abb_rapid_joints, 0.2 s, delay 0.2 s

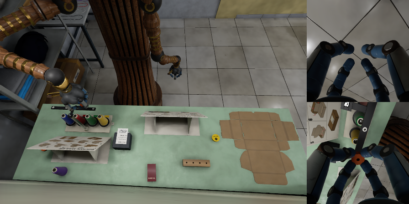R joints 49 94 -101 124 87 -78 -75, 552 -173 1107, 0 0 -100, -86 50 0, 22, tips 0 -20 177, 21 0 177, 0 21 177, -20 0 176. L joints 90 0 52 50 0 -50 -52, -178 442 425, 0 0 -100, 0 -100 0, 30, tips 0 24 178, 25 0 179, 0 -25 179, -25 0 179. Torso joints 476. Base. Camera 973 334 1975, -46 -7 -89, -6 100 -5
T_ROB_R: MoveAbsJ [49.1,93.8,-101.3,123.8,87.0,-78.4,-75.2], vmax, fine, tool0;
T_ROB_R: g_MoveTo 22.1;
T_ROB_R: Set_thumb [0.0,-20.5,177.0];
T_ROB_R: Set_index [21.3,0.3,177.2];
T_ROB_R: Set_middle [0.2,21.3,177.1];
T_ROB_R: Set_ring [-20.4,0.5,176.5];
T_ROB_L: MoveAbsJ [89.9,-0.2,51.9,49.6,0.1,-49.6,-51.9], vmax, fine, tool0;
T_ROB_L: g_MoveTo 29.5;
T_ROB_L: Set_thumb [0.0,24.4,178.4];
T_ROB_L: Set_index [24.6,-0.1,178.7];
T_ROB_L: Set_middle [0.0,-24.7,178.8];
T_ROB_L: Set_ring [-24.5,-0.1,178.7];
Set_torso [476.4];
Set_base [0.0,0.0,0.0];

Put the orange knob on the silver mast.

T_ROB_R: MoveAbsJ [52.5,95.1,-100.0,121.3,89.2,-78.8,-98.6], vmax, fine, tool0;
T_ROB_R: g_MoveTo 6.8;
T_ROB_R: Set_thumb [-1.0,0.5,164.0];
T_ROB_R: Set_index [-10.6,-1.9,155.4];
T_ROB_R: Set_middle [2.5,-10.7,156.1];
T_ROB_R: Set_ring [9.7,2.8,156.5];
T_ROB_L: MoveAbsJ [89.8,-0.3,51.8,49.8,0.2,-49.7,-51.7], vmax, fine, tool0;
T_ROB_L: g_MoveTo 30.2;
T_ROB_L: Set_thumb [0.0,25.3,178.3];
T_ROB_L: Set_index [24.6,0.0,178.7];
T_ROB_L: Set_ring [-24.6,-0.1,178.7];
Set_base [-0.1,-0.1,0.0];
